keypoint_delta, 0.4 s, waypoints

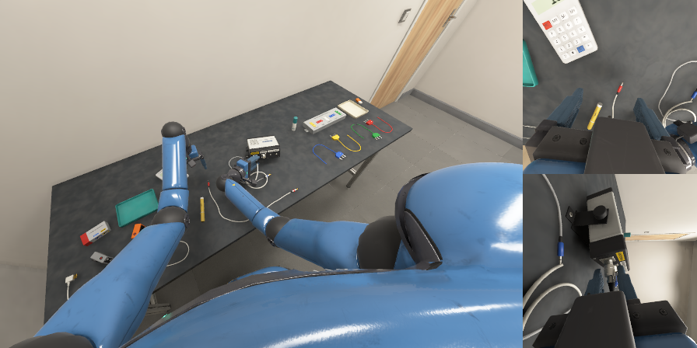R -27 689 569, 57 26 78, 7 -96 27, 28. L -313 648 481, 0 100 0, 90 0 43, 94. Camera 771, 0 82 58, 100 0 0

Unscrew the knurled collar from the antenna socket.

R532443523403595456470633458 L500500500
